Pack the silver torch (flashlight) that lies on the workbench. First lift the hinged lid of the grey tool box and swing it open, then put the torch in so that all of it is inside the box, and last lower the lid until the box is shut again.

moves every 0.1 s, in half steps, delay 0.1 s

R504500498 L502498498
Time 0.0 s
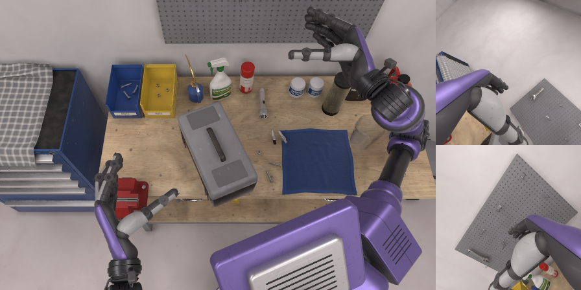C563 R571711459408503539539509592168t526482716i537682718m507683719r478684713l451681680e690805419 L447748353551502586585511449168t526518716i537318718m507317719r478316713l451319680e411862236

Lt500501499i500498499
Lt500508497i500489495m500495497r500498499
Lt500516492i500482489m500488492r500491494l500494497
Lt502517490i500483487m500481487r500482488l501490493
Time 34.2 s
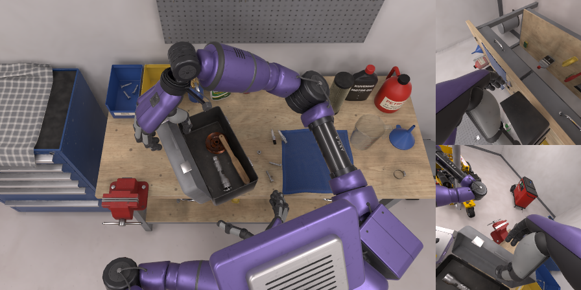C563 R459780404518598506410519460089t526524718i537639719m507639719r478640713l452643692e581754431 L531852360449526582414477454168t526543701i536293701m507293702r478292695l451297664e424819287

R500564502
R513570505e516552516
R517568506e516548514
R517558504
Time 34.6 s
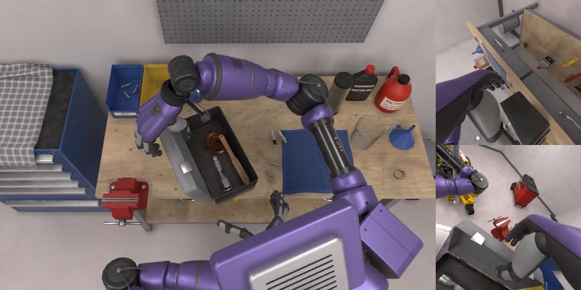C563 R459792405516598508410518460089t526524718i537639719m507639719r478640713l452643692e583760433 L531852360449526582414477454168t526543701i536293701m507293702r478292695l451297664e424819287

R512548503
R508530501 Le478490484
R506518499
R504506498
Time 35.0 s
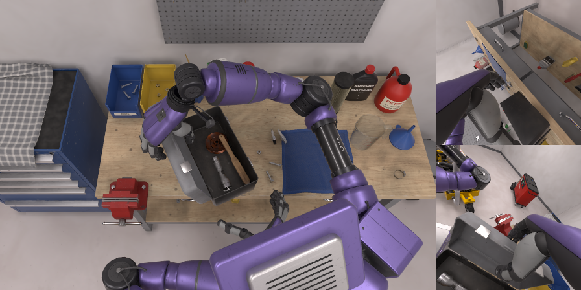C563 R462802406516599507410517460089t526524718i537639719m507639719r478640713l452643692e589766436 L531852360449526582414477454168t526543701i536293701m507293702r478292695l451297664e424819287

hold
hold
hold
hold
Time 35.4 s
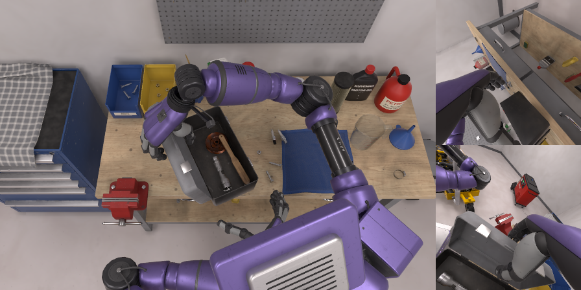C563 R462802406516599507410517460089t526524718i537639719m507639719r478640713l452643692e589767436 L531852360449526582414477454168t526543701i536293701m507293702r478292695l451297664e424818287

hold
R506496499t500504500i500499500m500499500r500497500l500497500
R512490501t500509499i500496499m500498499r500494500l500494500
R521482506t500506500i500495500m500495500r500495500l500497500
R529476509t500505500i500495500m500495500r500495500l500497500
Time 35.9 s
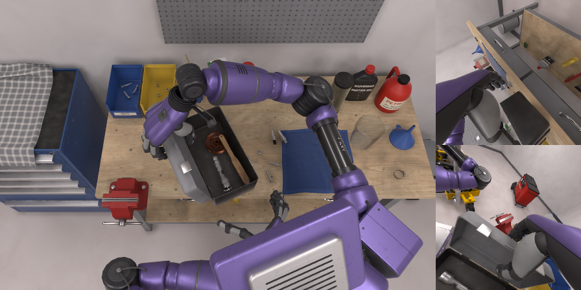C563 R464801407516599507410517460079t526531717i537636719m507637719r478636713l452639691e591766436 L531852360449526582414477454168t526543701i536293701m507293702r478292695l451297664e424818287

R538474514498500502500t500503500i500501500m500495500r499500500l500497500
R546476517497500506500t500504500i500498500m500500499r500499500
R555480522495500509500t501512498i500494499m500498499r500498500
R561482525493500511500t501522496i500488499m500495499r500497499
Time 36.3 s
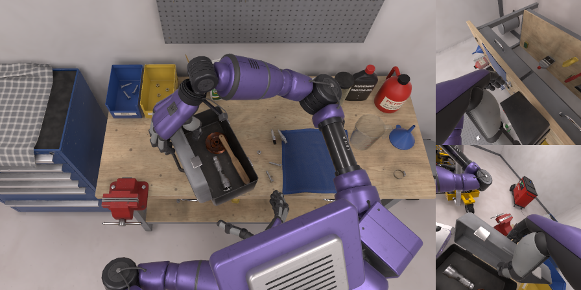C563 R472796411511599506409512460072t527536717i537634719m507635719r478635713l452636691e601768439 L531852360449526582414477455168t526543701i536293701m507293702r478292695l451297664e424818287

R565486527491500511500t502525495i499486498m500493499r500496499e568528513
R567494527491500511500t501519496i499486498m500491499r500497500l500498500
R565502525491500511500t499482503i500501501m500499501
R563510525489500511500t498478503m500499501
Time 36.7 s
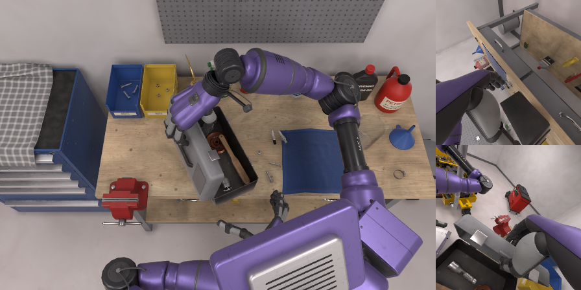C563 R485795416499600501409499459055t527548716i536628719m507629719r478630713l452635691e622774441 L531852360450526582414477455168t526543701i536293701m507293702r478292695l451297664e424818287

R565520527487498513500t498478502
R565528527486498518500t499489501i500504501m500503501r500502500l500502500
R561536525486498518500t500498500i500504500m500504500r500504500l500503500
R555540522486498518500i500505500m500505500r500505500l500505500e577548486
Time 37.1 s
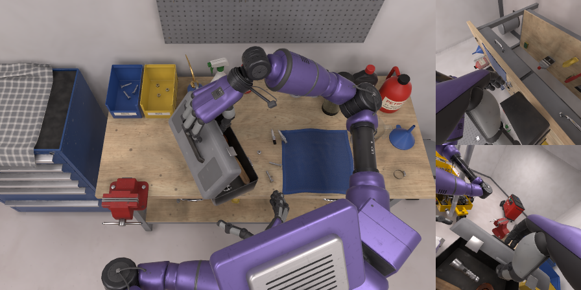C563 R496800421486599494410485459078t525527718i537631720m507630720r478631713l452635691e639783440 L531852360450526582414477455168t526543701i536293701m507293702r478292695l451297664e424818286

R548544519486498518500t501500500i500505500m500506500r500506500l500506500e567540483
R548546519486498516500i500504500m500504500
R546548519486496518500t501495500i500506500m500506500r500506500l500506500
R544554517488496517500t501497500i500503500m500503500r500503500l500502500
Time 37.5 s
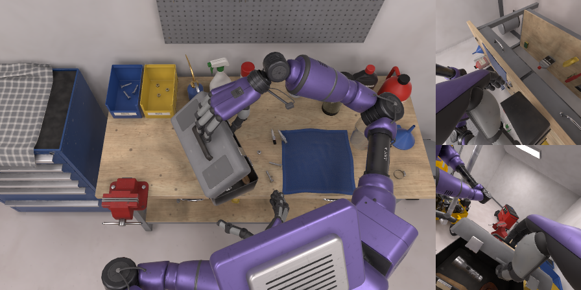C563 R505808425471595485415468459085t526526718i537636720m507637720r478638713l452641692e661791435 L531852360450526582414477455168t526543701i536293701m507293702r478292695l451297664e424818287

R538554516490498515500t501494499i500506500m500506500r500506500l500505499
R536552512489498513500t501496499r500504500
R533548510491496513500
R533548510491496513500l500501500
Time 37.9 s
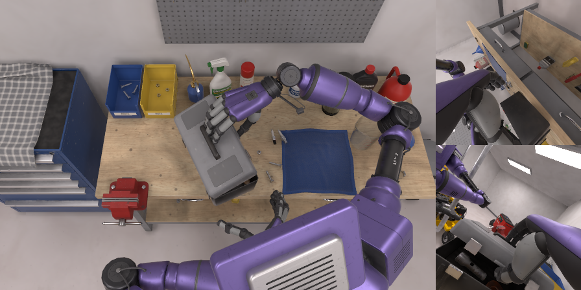C563 R512819428458588478421453460099t527517717i537643720m507643719r478644713l452647691e678796427 L531852360450526582414477455168t526543701i536293701m507293702r478292695l451297664e424818287

R527544511491498511500t500502500
R523540508491498511500t499503500
R516534502493496511500t499504500
R512528501493496511500t499506501e483526506
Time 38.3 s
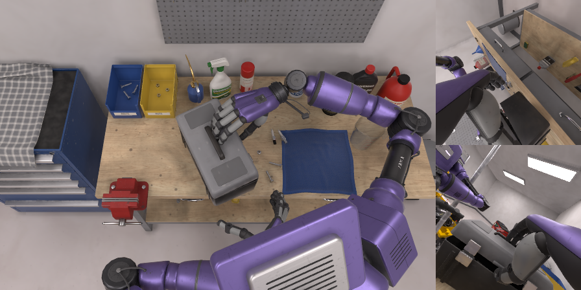C563 R517828430447580472430440462101t527516717i537643720m507643719r478644713l452647691e688799421 L531852360449526582414477455168t526543701i536293701m507293702r478292695l451297664e424818287

R512526501493498509500t500505501m500499500r500498500l500498500
R516522502495498507500t500507500i500498499r500494500l500494500
R531510509t500508499i500496499m500497499
R544498517t499500500i500501500m500501500r500502500l500503500
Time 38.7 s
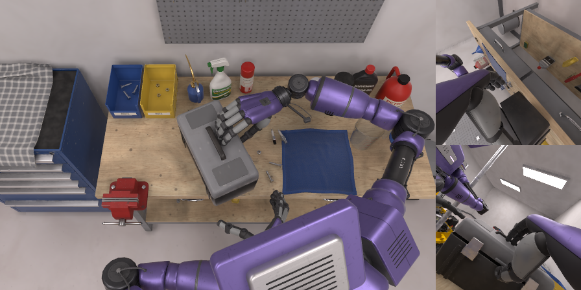C563 R519832431442575469434434463094t527522718i537642719m507643719r478640713l452643691e690799420 L531852360449526582414477454168t526543701i536293701m507293702r478292695l451297664e424818287

R546502517502500496500m500501500
R536516512t500496500
R521530506t500499500
R512538503i500499500
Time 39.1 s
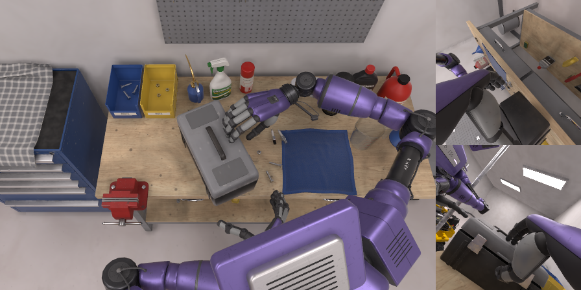C563 R527833434442576469434435463099t526521718i537645720m507646720r478643713l452648691e695795417 L531852360449526582414477454168t526543701i536293701m507293702r478292695l451297664e424818287

R508538499i500496500m500495500
R504534498i500494500m501492500
R504524498i500492500m501490500
R506516497i500491500m500488500
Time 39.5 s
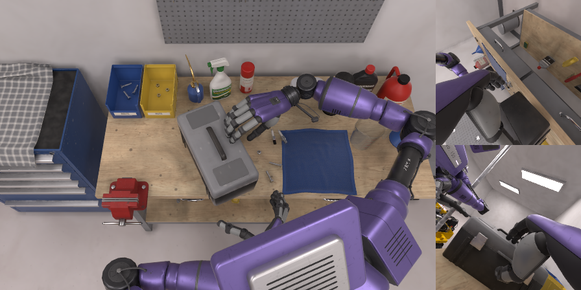C563 R528836435440574469436432464103t526521718i537649719m507651719r478644713l452648691e696796416 L531852360449526582414477454168t526543701i536293701m507293702r478292695l451297664e424818287

R512504501i500489500m500486500
R521488504t500492500i500497500m500493500r500508500l500508500
R531466509505498489500t500484500i499508500m501504499r500517500l501511499
R537446510505500487500t500476500i499517500m501518500r500523500l501515497
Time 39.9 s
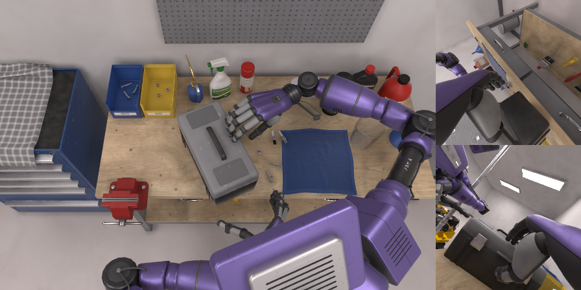C563 R532833436443576469434435463106t526514718i537647720m507645720r478651713l451656691e697794416 L531852360449526582414477454168t526543701i536293701m507293702r478292695l451297664e424818287

R542426514505500489500t501476500i500529500m500528500r500521499l501517494
R544422515505500489500t501477499i500524500m500529500r500518500l499519491
R542430516505500491500t500485498m499520499r500512500l499514493
R536442514503498494500i500507498r500509500l498511495
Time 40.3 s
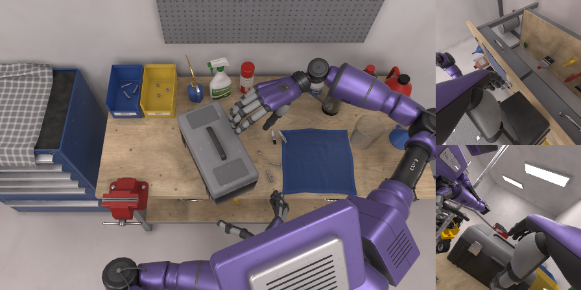C563 R540818440449581472429442461168t527484717i537679719m507680720r478677713l452673684e701786413 L531852360449526582414477454168t526543701i536293701m507293702r478292695l451297664e424818287

R525458507502498496500i500504498r500507500
R517474504502500496500t500499500m500501500
R508490499t500499500i500507498
Rl501499501
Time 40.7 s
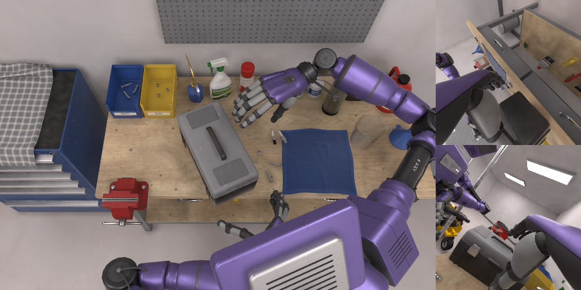C563 R544812442451583473427445460168t526481716i536675720m507683719r478684713l451681680e701785413 L531852360449526582414477454168t526543701i536293701m507293702r478292695l451297664e424818287

hold
Rl501500500
Rl500501500
R504498498
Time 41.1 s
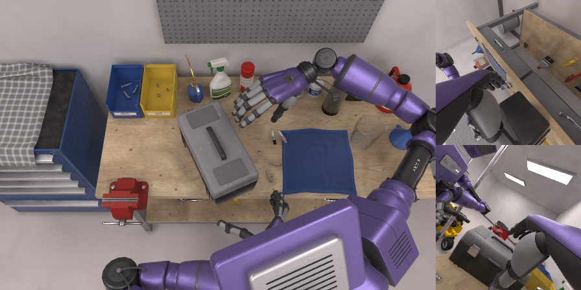C563 R544812442451583473427444460168t526481716i536683718m507683719r478684713l452679681e701785413 L531852360449526582414477454168t526543701i536293701m507293702r478292695l451297664e424818287

hold
hold
hold
Rl500499501
hold
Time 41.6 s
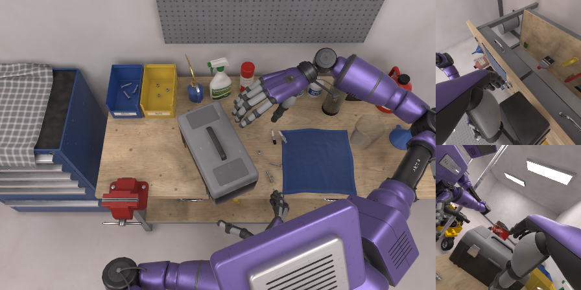C563 R544812442451583473427444460168t526481716i536683718m507683719r478684713l451681680e701785413 L531852360449526582414477454168t526543701i536293701m507293702r478292695l451297664e424818287

Rl500500501
hold
hold
hold
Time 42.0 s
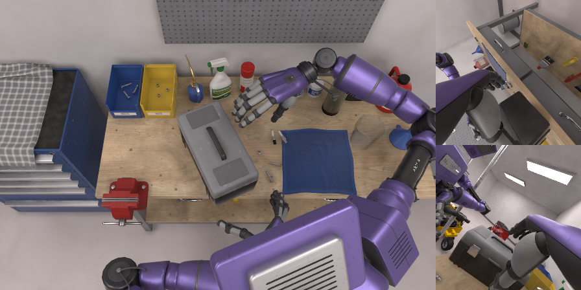C563 R544812442451583473427444460168t526481716i536683718m507683719r478684713l451679681e701785413 L531852360449526582414477454168t526543701i536293701m507293702r478292695l451297664e424818287

hold
hold
